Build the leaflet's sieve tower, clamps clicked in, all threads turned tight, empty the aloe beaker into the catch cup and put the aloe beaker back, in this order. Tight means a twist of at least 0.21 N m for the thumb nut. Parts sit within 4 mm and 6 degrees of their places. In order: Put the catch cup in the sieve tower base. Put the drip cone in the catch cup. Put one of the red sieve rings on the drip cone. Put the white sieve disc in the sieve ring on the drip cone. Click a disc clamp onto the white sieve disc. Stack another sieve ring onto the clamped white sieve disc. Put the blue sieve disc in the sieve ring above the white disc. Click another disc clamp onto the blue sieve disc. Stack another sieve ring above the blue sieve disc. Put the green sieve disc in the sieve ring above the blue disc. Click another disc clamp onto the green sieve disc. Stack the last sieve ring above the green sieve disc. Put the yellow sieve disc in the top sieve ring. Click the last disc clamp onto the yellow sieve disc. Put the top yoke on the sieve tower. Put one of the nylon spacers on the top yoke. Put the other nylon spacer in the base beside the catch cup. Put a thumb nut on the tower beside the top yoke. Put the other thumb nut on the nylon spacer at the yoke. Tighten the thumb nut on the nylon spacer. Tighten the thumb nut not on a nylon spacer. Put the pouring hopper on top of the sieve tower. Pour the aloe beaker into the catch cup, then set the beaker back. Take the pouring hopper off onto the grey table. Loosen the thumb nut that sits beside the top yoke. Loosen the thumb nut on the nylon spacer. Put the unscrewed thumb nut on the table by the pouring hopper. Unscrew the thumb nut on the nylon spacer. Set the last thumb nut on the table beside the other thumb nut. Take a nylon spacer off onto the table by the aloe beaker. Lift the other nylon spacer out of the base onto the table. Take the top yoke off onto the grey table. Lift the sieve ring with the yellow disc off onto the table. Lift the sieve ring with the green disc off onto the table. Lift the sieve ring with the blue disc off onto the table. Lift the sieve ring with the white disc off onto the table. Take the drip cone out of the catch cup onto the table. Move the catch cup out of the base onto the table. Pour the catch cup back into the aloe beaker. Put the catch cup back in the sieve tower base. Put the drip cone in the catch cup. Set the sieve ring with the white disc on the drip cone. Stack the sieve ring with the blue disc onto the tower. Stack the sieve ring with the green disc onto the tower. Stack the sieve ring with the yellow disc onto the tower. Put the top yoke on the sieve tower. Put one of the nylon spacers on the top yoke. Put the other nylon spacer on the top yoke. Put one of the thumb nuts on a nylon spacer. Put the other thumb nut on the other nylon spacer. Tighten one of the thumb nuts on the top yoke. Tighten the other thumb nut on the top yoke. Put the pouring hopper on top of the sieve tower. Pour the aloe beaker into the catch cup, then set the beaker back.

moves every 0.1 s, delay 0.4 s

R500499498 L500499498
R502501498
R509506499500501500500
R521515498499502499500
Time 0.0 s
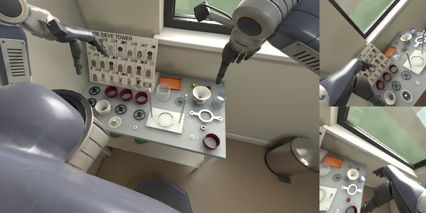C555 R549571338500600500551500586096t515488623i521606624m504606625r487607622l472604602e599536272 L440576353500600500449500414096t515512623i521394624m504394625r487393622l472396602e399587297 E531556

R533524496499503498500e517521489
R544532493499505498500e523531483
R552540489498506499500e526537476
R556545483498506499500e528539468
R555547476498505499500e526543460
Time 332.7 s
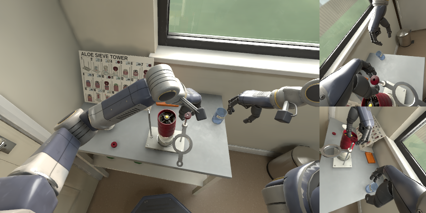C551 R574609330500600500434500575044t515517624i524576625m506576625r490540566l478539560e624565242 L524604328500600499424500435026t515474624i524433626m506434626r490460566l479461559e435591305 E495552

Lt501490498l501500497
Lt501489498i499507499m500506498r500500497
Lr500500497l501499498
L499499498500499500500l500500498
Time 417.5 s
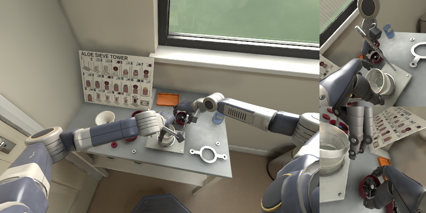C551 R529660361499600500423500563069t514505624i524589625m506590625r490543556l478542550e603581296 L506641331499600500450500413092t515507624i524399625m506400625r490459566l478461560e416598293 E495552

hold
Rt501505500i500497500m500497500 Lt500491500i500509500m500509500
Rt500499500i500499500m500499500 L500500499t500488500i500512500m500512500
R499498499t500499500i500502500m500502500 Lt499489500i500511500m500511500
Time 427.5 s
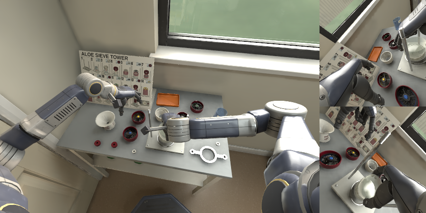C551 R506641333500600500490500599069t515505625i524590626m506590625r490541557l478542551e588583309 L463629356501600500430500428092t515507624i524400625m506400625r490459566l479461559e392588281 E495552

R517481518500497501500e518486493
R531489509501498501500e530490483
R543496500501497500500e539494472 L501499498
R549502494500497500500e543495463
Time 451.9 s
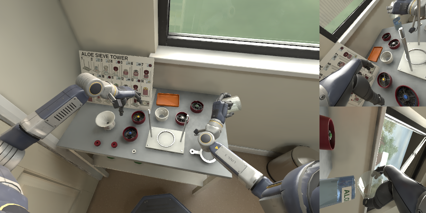C551 R583631361587519545473441576069t516506625i523589625m506590625r490543556l478542551e591618255 L463629356501600500430500428092t515507624i524400625m506400625r490459566l479461559e392588281 E495552

hold
hold
hold
hold
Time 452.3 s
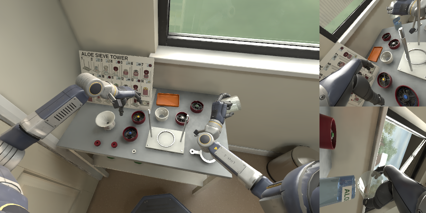C551 R583631361587518545472442576069t516506625i523589625m506590625r490543556l478542551e591618255 L463629356501600500430500428092t515507624i524400625m506400625r490459566l479461559e392588281 E495552

hold
Rt499527497
hold
hold
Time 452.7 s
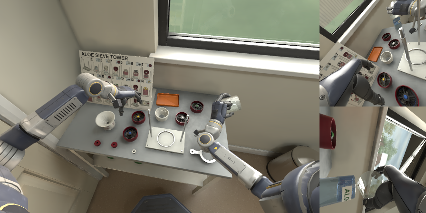C551 R583631361587518545472442576069t516506625i523589625m506590625r490543556l478542551e591618255 L463629356501600500430500428092t515507624i524400625m506400625r490459566l479461559e392588281 E495552

hold
hold
hold
hold
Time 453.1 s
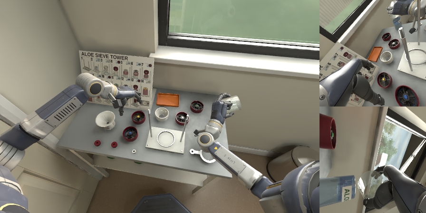C551 R583631361587518545472442576069t515506625i524589625m506590625r490543556l478542551e591618255 L463629356501600500430500428092t515507624i524400625m506400625r490459566l479461559e392588281 E495552

hold
hold
hold
hold
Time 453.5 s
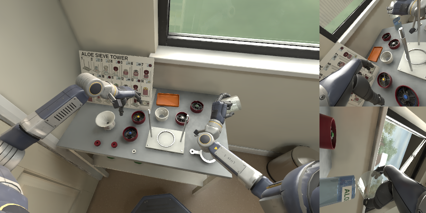C551 R583631361587518545472442576069t515506625i524589625m506590626r490543556l478542551e591618255 L463629356501600500430500428092t515507624i524400625m506400625r490459566l479461559e392588281 E495552

hold
hold
hold
hold
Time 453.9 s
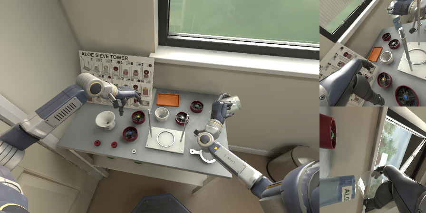C551 R583631361587518545472442576069t515506625i524589625m506590625r490543556l478542551e591618255 L463629356501600500430500428092t515507624i524400625m506400625r490459566l479461559e392588281 E495552

hold
hold
hold
hold
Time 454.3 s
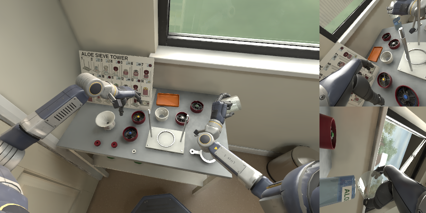C551 R583631361587518545472442576069t515506625i524589625m506590626r490543556l478542551e591618255 L463629356501600500430500428092t515507624i524400625m506400625r490459566l479461559e392588281 E495552

hold
hold
hold
hold
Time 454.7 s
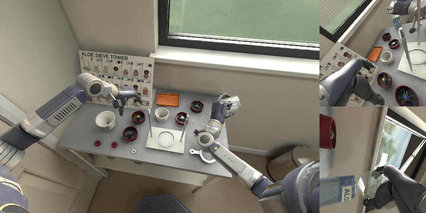C551 R583631361587518545472442576069t515506625i524589625m506590626r490543556l478542551e591618255 L463629356501600500430500428092t515507624i524400625m506400625r490459566l479461559e392588281 E495552

hold
hold
R504500499500500507500
R507500499500500514500t502527497
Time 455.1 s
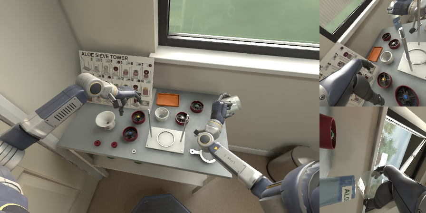C551 R583631361587518545472442576069t515506625i524589625m506590626r490543556l478542551e591618255 L463629356501600500430500428092t515507624i524400625m506400625r490459566l479461559e392588281 E495552

R508499499500500518500
R508500499500500518500
R508501499500500518500
R508501499500500518500
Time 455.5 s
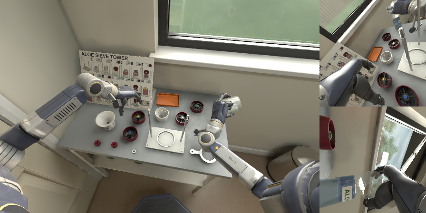C551 R584632361586524545476440577069t515506625i524589625m506590626r490543556l478542551e591618254 L463629356501600500430500428092t515507624i524400625m506400625r490459566l479461559e392588281 E495552

R508501499500500517500
R507501499500500517500
R507501499501500518500
R506501499501500518500
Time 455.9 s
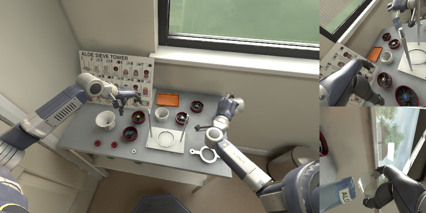C551 R587633361576547545493436577069t516506625i524589625m506590626r490543556l478542551e591618251 L463629356501600500430500428092t515507624i524400625m506400625r490459566l479461559e392588281 E495552

R506501499500500517500
R506501499500500517500
R506501498500500518500
R505501498500500518500
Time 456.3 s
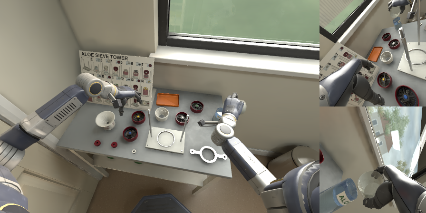C551 R590635361561565545510437577069t516506625i524589625m506590626r490543556l478542551e592618247 L463629356501600500430500428092t515507624i524400625m506400625r490459566l479461559e392588281 E495552

R508502499500500518500
R510504499500500518500t500527497i499487500
R509504499500500518500
R507502499500500518500
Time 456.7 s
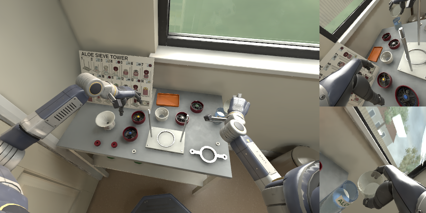C551 R592636361541579545527442577069t516506625i524589625m506590626r490543556l478542551e592617244 L463629356501600500430500428092t515507624i524400625m506400625r490459566l479461559e392588281 E495552

R504501499500500518500
R504500499500500518500e515488498
R504497499500500518500e517485499
R504495498500500517500e516484499
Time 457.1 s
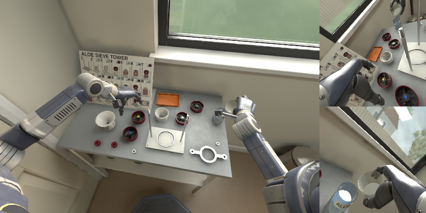C551 R594638361518588544542452577069t515506625i524589625m506590626r490543556l478542551e595614242 L463629356501600500430500428092t515507624i524400625m506400625r490459566l479461559e392588281 E495552

R503496498500500511500
hold
R500499498
R500499496500499500500
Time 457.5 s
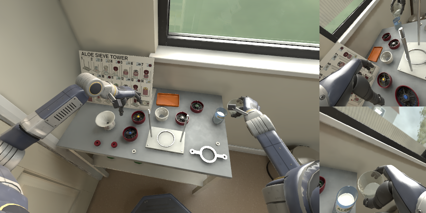C551 R595638361494590544553465577069t515506625i524589625m506590626r490543556l478542551e601609241 L463629356501600500430500428092t515507624i524400625m506400625r490459566l479461559e392588281 E495552

R500497489500497502500
R501495481499496504500
R498495476499494506500e522467481
R494497474499493506500e535443486
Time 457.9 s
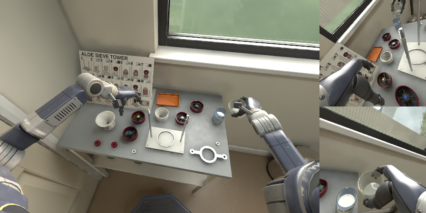C551 R596638361488589544555469578069t515506625i524589625m506590626r490543556l478542551e604607241 L463629356501600500430500428092t515507624i524400625m506400625r490459566l479461559e392588281 E495552

R490500472498493507500e536431492
R482506471497492509500e526438497
R472511472496490511500e516455502
R461514478496488512500e509476508
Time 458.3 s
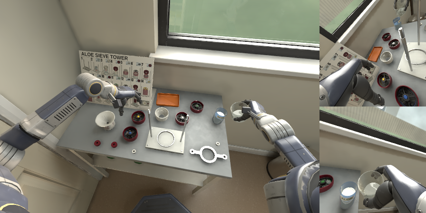C551 R595636353479588542551473582069t515506625i524589625m506590626r490543556l478542551e609599234 L463629356501600500430500428092t515507624i524400625m506400625r490459566l479461559e392588281 E495552

R454517485497487512500e506491517
R450519494497487513500e505502525
R450520500496487513500e504507535
R452519503496487512500e503507540
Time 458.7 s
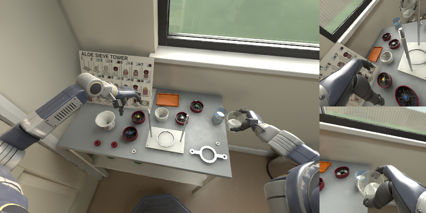C551 R585640341462586534543484589069t515506625i524589625m506590626r490543556l478542551e620574232 L463629356501600500430500428092t515507624i524400625m506400625r490459566l479461559e392588281 E495552

R457516503497489511500e501506539
R468512502498492508500
R479507500499495505500
R491502499
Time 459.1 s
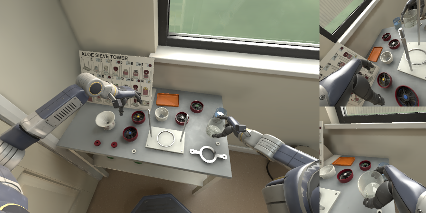C551 R563648338441578520526496596069t515506625i524589625m506590626r490543556l478542551e622574241 L463629356501600500430500428092t515507624i524400625m506400625r490459566l479461559e392588281 E495552

hold
hold
Rt502527497
hold
